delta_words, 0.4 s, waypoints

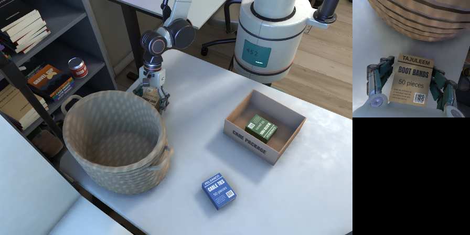R -156 841 662, -15 93 -34, -91 0 41, 94. Camera 1616, -5 81 58, 100 7 0

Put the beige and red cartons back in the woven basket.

R right 0 tipaway 0 close 27
